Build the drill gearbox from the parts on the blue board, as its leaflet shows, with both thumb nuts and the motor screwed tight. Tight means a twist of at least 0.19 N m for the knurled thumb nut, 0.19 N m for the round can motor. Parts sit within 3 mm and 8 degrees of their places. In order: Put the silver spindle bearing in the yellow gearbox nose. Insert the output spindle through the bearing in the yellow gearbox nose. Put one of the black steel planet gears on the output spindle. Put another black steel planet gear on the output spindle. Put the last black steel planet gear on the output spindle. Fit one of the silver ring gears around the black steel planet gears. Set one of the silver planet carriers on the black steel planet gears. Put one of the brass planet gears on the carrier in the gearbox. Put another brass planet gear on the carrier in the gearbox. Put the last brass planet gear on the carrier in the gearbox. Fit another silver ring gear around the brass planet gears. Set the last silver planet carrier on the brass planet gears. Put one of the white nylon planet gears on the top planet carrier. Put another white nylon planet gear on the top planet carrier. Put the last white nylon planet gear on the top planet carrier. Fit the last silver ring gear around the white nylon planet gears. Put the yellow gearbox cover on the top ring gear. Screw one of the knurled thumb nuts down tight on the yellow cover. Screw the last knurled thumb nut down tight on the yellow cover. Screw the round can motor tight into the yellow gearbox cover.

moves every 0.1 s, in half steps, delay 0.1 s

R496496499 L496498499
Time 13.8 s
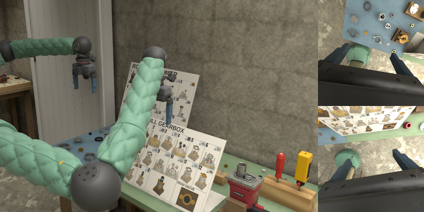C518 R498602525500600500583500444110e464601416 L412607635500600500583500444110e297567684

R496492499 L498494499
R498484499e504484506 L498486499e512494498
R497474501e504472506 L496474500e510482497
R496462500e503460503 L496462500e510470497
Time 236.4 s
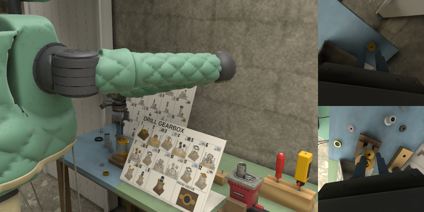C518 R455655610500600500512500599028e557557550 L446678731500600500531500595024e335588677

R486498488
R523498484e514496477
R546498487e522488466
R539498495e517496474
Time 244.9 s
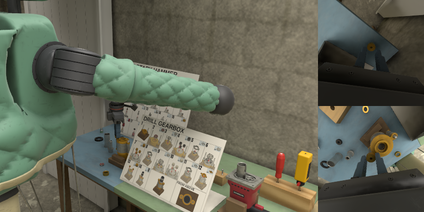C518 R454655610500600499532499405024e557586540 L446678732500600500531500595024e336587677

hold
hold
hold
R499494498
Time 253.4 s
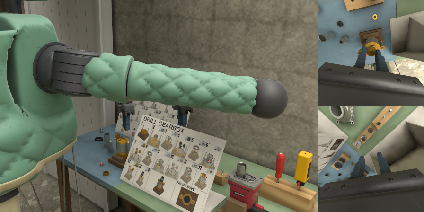C518 R528633587500600499532499405034e576563472 L465645606499600500538500408024e364578678

L505520466
hold
hold
hold
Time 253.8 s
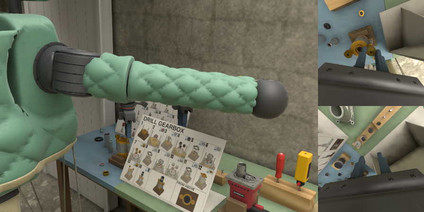C518 R528633587500600499532499405034e576563472 L468649597500600500530500405024e370581676

L497508499
L499518498
L497518499
L497510499
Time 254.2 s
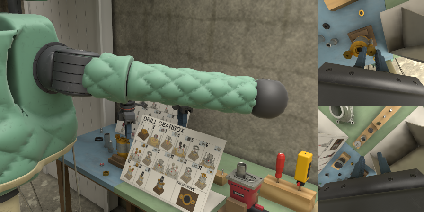C518 R528633587500600499531499405034e576563472 L468651597500600500530500405024e370582676

L497510499
L497510499
hold
L499502498
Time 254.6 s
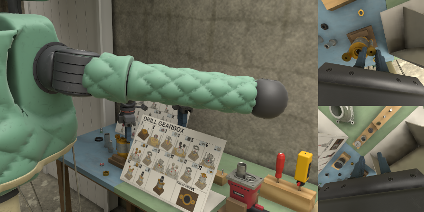C518 R528633587500600499532499405034e576563472 L467654597500600500530500405024e370584675

L499500498
hold
L499500498500508500500
L499500498500548500500
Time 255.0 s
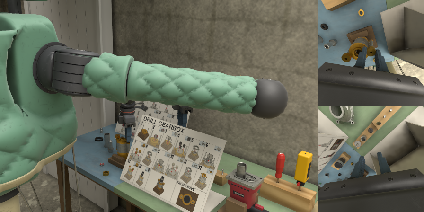C518 R528633587500600499532499405034e576563472 L467654598500600500530500404023e370584675

L499500498499590498500
L499500498499612498500
L499500498499608498500
L499500498500574500500
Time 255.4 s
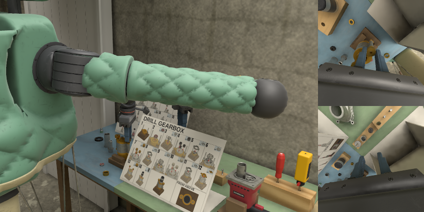C518 R528633587500600499532499405034e576563472 L467654598500600500470500405023e372578676

hold
hold
hold
L499500498499502498510
L499500498499502498504
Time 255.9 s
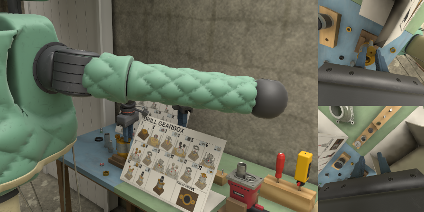C518 R528633587500600499532499405034e576563472 L467654598499600500450500414023e374574677

L503502493499496498500
L512504486500488500500
L518502487500482500500
L514498501500480500500
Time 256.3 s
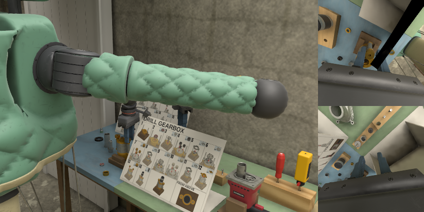C518 R528633587500600499531499405034e576563472 L469655596500600500454500411028e375575676

L492498514500480500500
L464496522500482500500
L454498513499488498500
L468498501502494499500
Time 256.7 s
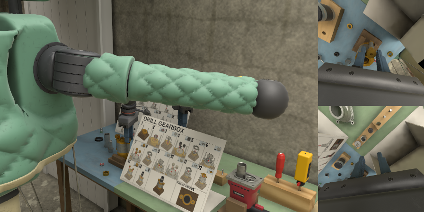C518 R528633587500600499532500405034e576563472 L467655598500600500466499406028e373577676

L497498488
L532498479500500500500
L542498484
L526498496
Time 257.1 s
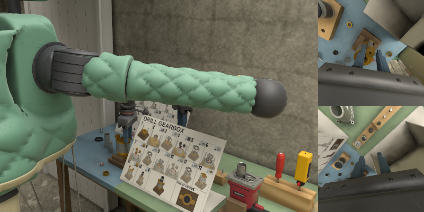C518 R528633587500600499532499405034e576563472 L469655597500600500468500405029e373577676

L496496509
L463496520
L454498513
L468498501
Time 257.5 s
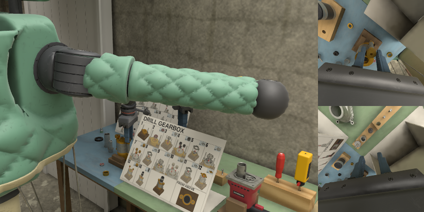C518 R528633587500600499532500405034e576563472 L467655598500600500468500405028e372577677

L499498487
L533498480
L542498484
L527498495
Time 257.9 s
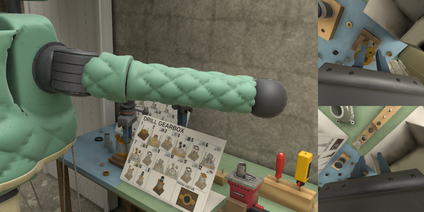C518 R528633587500600499531499405034e576563472 L469655597500600500468500405028e373577676

L496498509
L463496520
L453496514
L466498502
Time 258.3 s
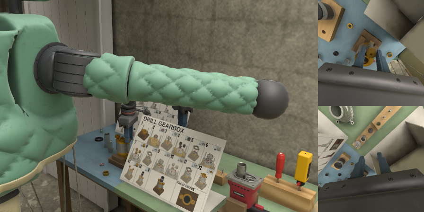C518 R528633587500600499532500405034e576563472 L467655598500600500468500405028e372577677

L499498487
L534498479
L544498483
L527498495
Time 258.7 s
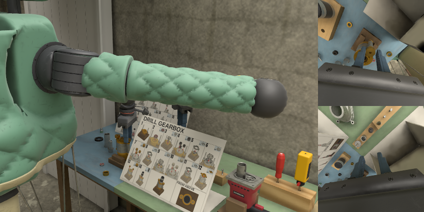C518 R528633587500600499531499405034e576563472 L469655597500600500468500405028e373577676

L496496509
L463496520
L453496514
L468498501
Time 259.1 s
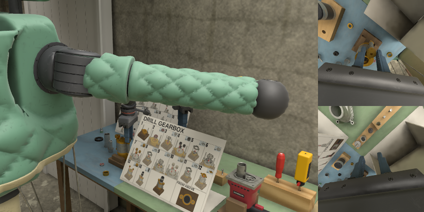C518 R528633587500600499532500405034e576563472 L467655598500600500468500405028e372577677

L499498487
L534498479
L544498483
L527498495
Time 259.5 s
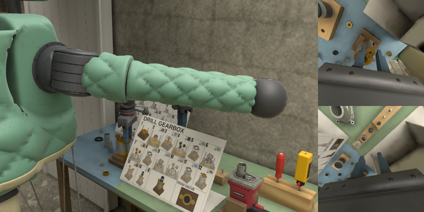C518 R528633587500600499531499405034e576563472 L469655597500600500468500405028e373577676

L495496510
L461496521
L453496514
L469498502
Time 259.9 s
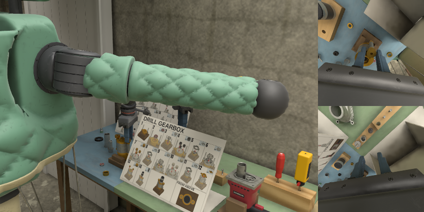C518 R528633587500600499532500405034e576563472 L467655598500600500468500405028e372577677

L501498486
L533498478
L542498484
L526498496
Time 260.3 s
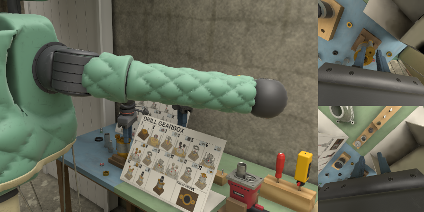C518 R528633587500600499531499405034e576563472 L469655597500600500468500405029e373577676

L501496506
L479496508
L474496504
L482498501
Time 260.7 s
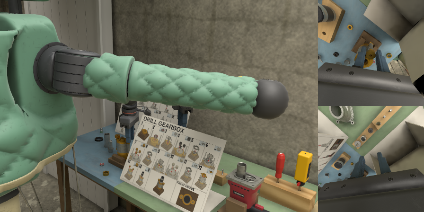C518 R528633587500600499532499405034e576563472 L469655597500600500468500405027e374577676

hold
hold
hold
L508498490
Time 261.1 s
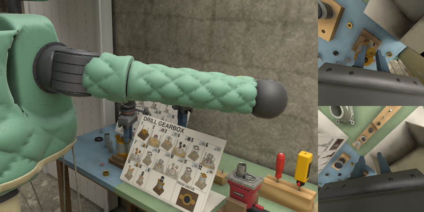C518 R528633587500600499531499405034e576563472 L468655597500600500467500405027e372577676

L517498485
L516498495
L506496506
L477496516
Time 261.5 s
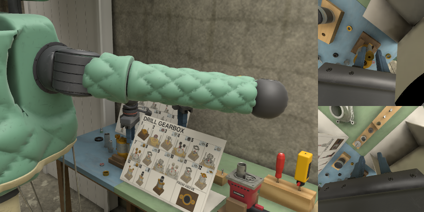C518 R528633587500600499532499405034e576563472 L471656597500600500468500405027e376577676

L456496517
L458498509
L483498494
L515498482
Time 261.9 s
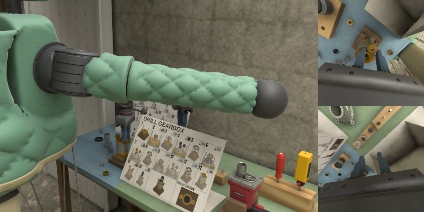C518 R528633587500600499531499405034e576563472 L465655599500600500468500405027e369577677

L540498481
L536498490
L514498503
L479496515
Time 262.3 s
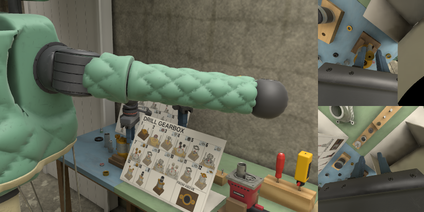C518 R529634587500600499532500405034e576563472 L471656597500600500468500405027e376577676

L455496518
L458496509
L481498495
L516498481
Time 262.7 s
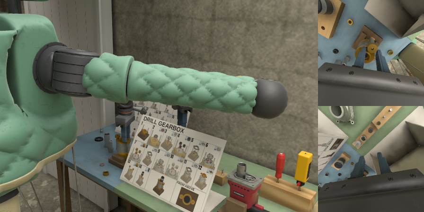C518 R528633587500600499532499405034e576563472 L464655599500600500468500405027e369577677

L541498480
L538498489
L514498503
L477496516
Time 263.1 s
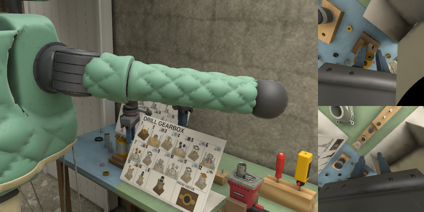C518 R529634587500600499532500405034e576563472 L471656596500600500468500405027e376577676

L453496519
L458496509
L483498494
L517498482
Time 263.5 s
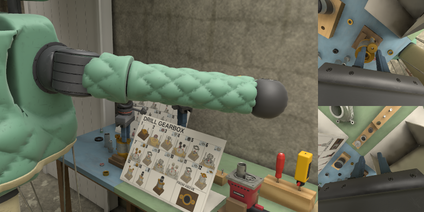C518 R528633587500600499532499405034e576563472 L464655598500600500468500405027e369577677

L541498480
L537498487
L514498503
L477496516
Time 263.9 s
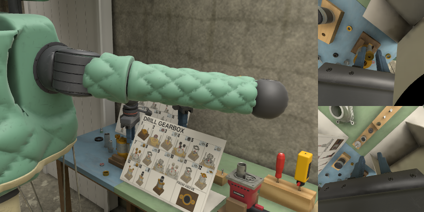C518 R529634587500600499532500405034e576563472 L471656596500600500468500405027e376577675

L453496519
L458496509
L483498494
L519498481
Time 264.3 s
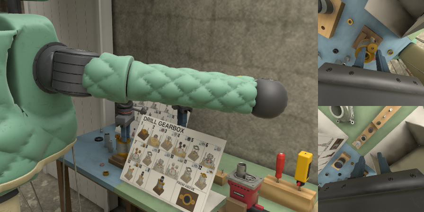C518 R528633587500600499532499405034e576563472 L464655599500600500468500405027e369577677

L541498480
L538498489
L514498503
L477496516
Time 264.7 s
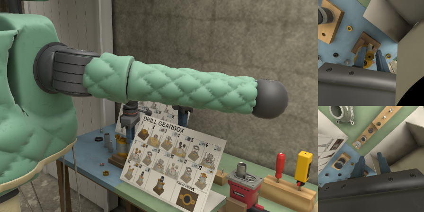C518 R529634587500600499531500405034e576563472 L471656596500600500468500405027e376577676

L453496519
L458496509
L481498495
L516498481
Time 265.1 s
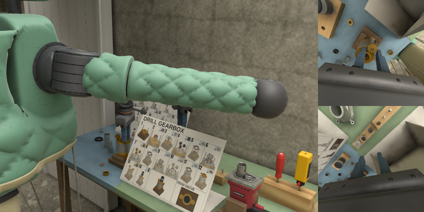C518 R528633587500600499531499405034e576563472 L465655598501600500468500405027e369577677

L541498480
L538498489
L517498501
L487498510
